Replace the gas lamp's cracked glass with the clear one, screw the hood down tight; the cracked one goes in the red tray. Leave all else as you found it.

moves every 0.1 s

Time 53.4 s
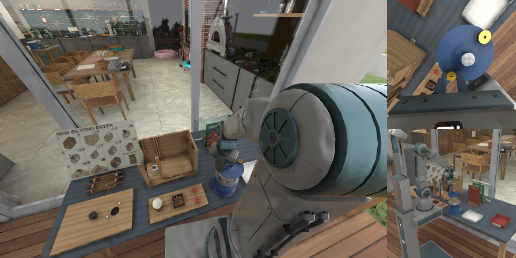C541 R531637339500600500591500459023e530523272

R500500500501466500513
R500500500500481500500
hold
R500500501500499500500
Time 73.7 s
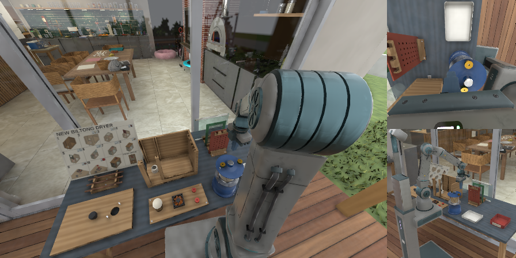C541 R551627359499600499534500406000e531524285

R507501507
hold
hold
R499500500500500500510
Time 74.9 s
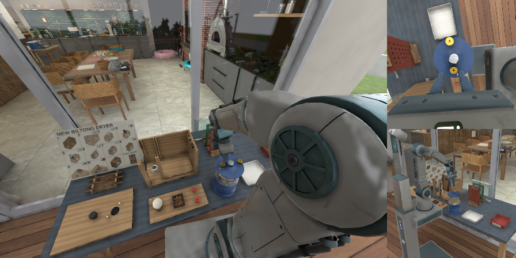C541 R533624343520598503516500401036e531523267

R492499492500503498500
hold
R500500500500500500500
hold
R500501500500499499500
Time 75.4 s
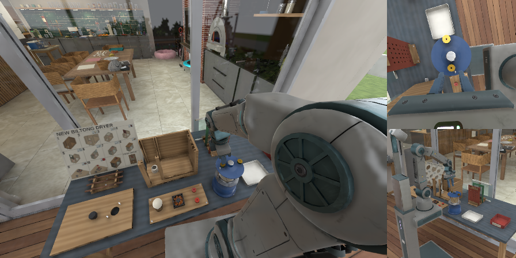C541 R532624342521598503514500401036e531523265

R499505500501496496500
R499510499501493493500
R500514499502490490500
R500516499503489488500
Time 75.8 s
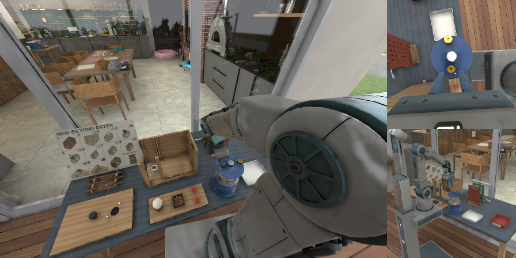C541 R532627342529595507523500403036e531522266

R499516499504488488500
R500516499504489489500
R502515500503492492500
R504515502501495495500
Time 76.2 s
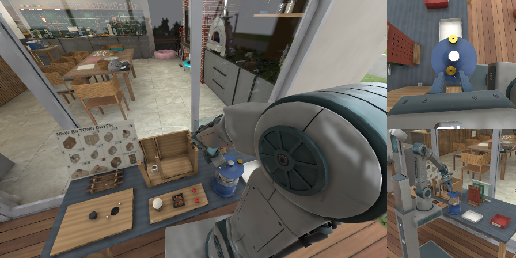C541 R532634342542589517537500407036e529522270

R506514502
R505512502
R504506501
hold
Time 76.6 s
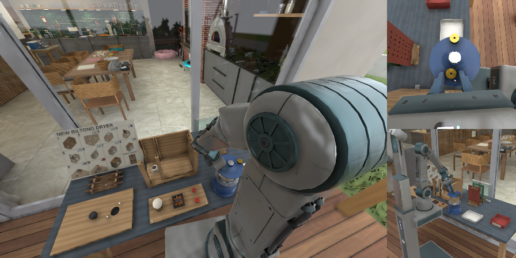C541 R534638342543588518539499408036e527523275

R501502500500500500464
R501502500
hold
hold
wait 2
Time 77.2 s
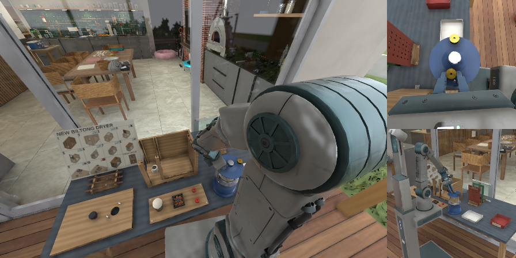C541 R534638342544588518539499408024e527523275

R501492501
R502481502500501500500
R508472507501508500500
R515472513501516499500
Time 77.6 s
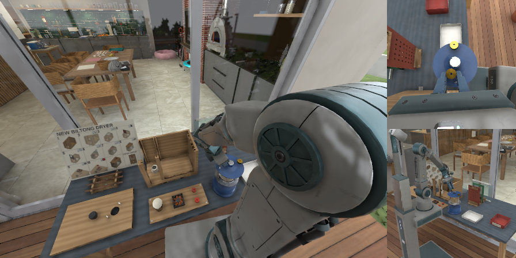C541 R536630344545588516532500405024e529523271

R523482522500524498500
R527493526500529497500
R530499528500531497500
R530500527500532497500
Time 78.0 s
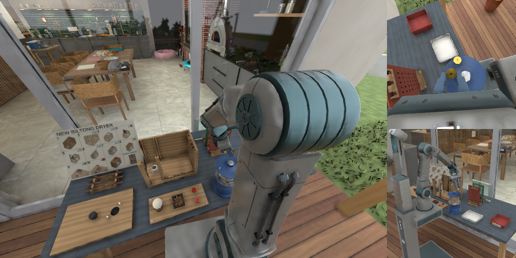C541 R547627354550587496492500400024e527524284

R529500526500532497500
R528500527499532497500
R528500527499531497500
R528500527499531497500
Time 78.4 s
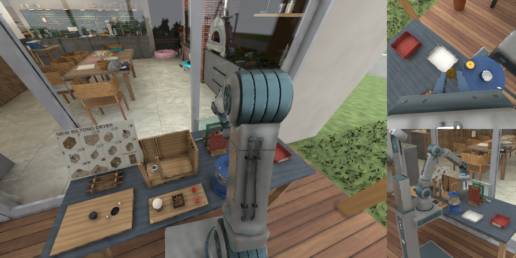C541 R559627365546584472449500414024e527530304

R528500527499532498500
R526500528498532498500
R526501528498532498500
R526500528498531498500
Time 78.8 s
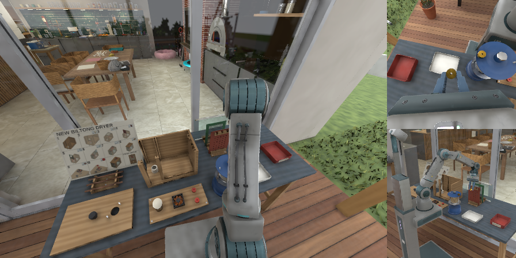C541 R569627376531582452416500446024e531541324

R526500528498532499500
R525500529498532499500
R525501529498532499500
R524503529498530499500
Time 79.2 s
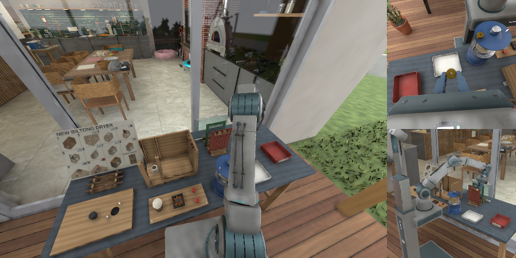C541 R579627388507580441401500488024e541558342

R521515525498526500500
R515530520498520500500
R508544511499512500500
R502552504
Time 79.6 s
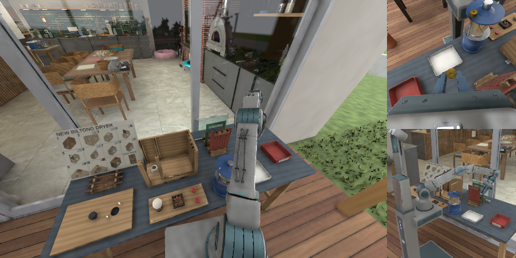C541 R585640395492579439401500513024e552578352

R500555500
R499556500
R500556500
R500555499
